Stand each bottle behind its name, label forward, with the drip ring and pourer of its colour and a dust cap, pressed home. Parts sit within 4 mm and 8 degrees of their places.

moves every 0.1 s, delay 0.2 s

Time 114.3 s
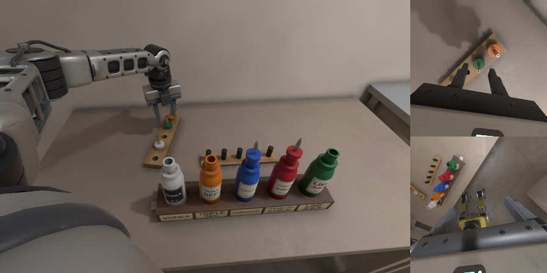C545 R580503273500600500581500442110e587468204 L464614387500600500591500542046e424542330 E536545

L500511500500500500460
L500502500500500499460
L501500500500500499465
hold
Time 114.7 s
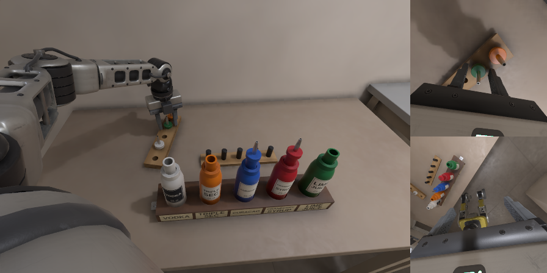C545 R580503273500600500581500442110e587468204 L464623387500600500591500542031e426545330 E536545

L500498500
L500485500
L502470500
L511461497
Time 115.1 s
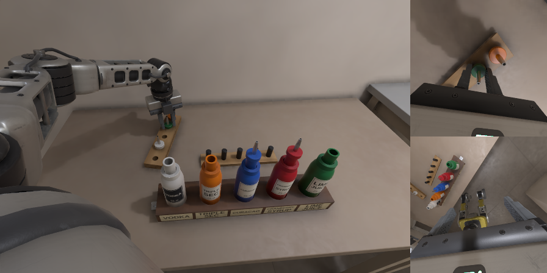C545 R580503273500600500581500442110e587468204 L464623387500600500591500542030e425544330 E536545

L523460493
L539464489
L552470485
L558476481
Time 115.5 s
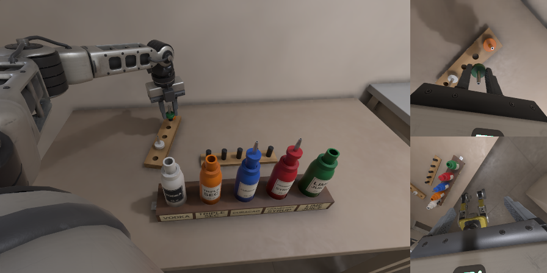C545 R580503273500600500581500442110e587468204 L471606385501600500591499542030e426539331 E536545

L559479479
L559479477500500500500
L558479474e535493508
L556480472e538491507
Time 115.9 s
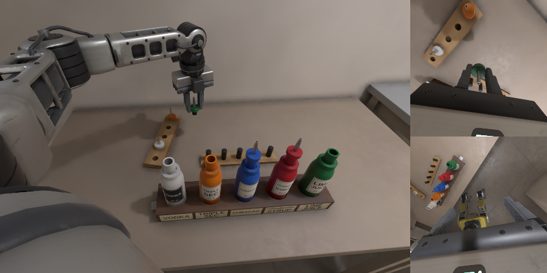C545 R580503273500600500581500442110e587468204 L499594376500600500591500542030e439538336 E536545

L555480470
L554479467
L552479465
L551479464
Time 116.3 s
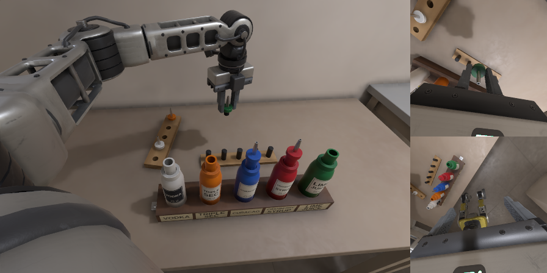C545 R580503273500600500581500442110e587468204 L523586363500600500591500542030e456535338 E536545

L550479462
L548479460
L546480458
L545480456
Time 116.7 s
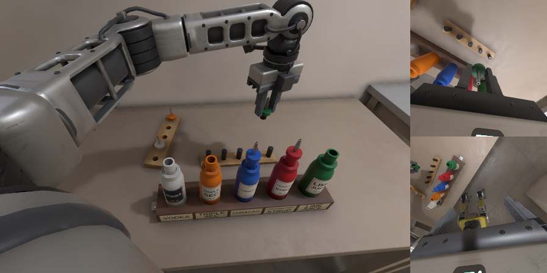C545 R580503273500600500581500442110e587468204 L543578349500600500591500542030e474531336 E536545

L543482455
L538490457
L532500462
L520513476
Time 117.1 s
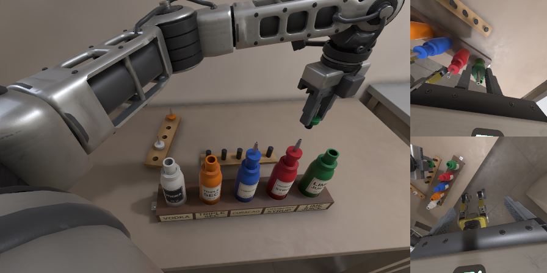C545 R580503273500600500581500442110e587468204 L564570328500600500591500542030e493527328 E536545

L508522490
L501516498
L500506500
hold
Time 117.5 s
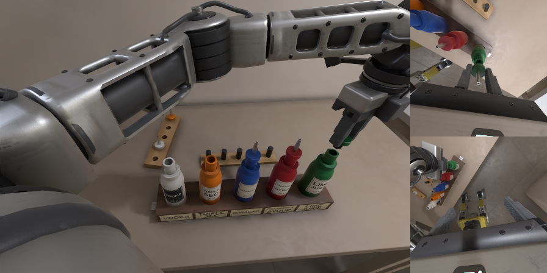C545 R580503273500600500581500442110e587468204 L569576321500600500591500542030e498529325 E536545

hold
L500501501
L499503501
L499509500
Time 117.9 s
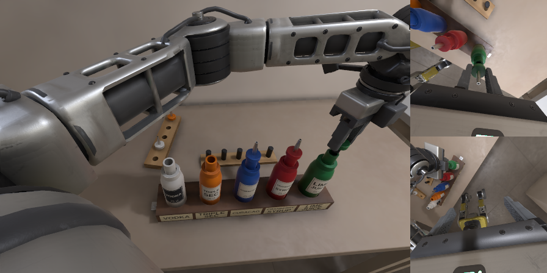C545 R580503273500600500581500442110e587468204 L569576321500600500591500542030e498530325 E536545

L500515500
L500518500
L500518500
L500517500
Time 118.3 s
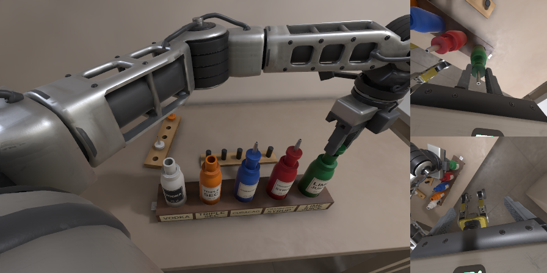C545 R580503273500600500581500442110e587468204 L569582321500600500591500542030e497532325 E536545

L500521500
L500522500
hold
hold
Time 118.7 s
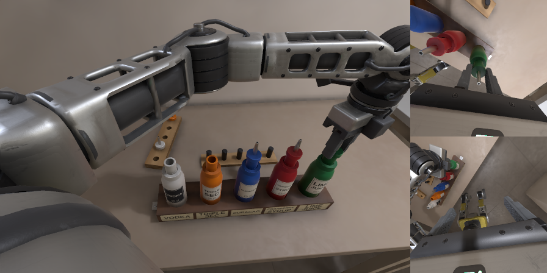C545 R580503273500600500581500442110e588468205 L570583322501600501591498542030e498533326 E536545

hold
L500511500
L500503500499500502516
L500501500
hold
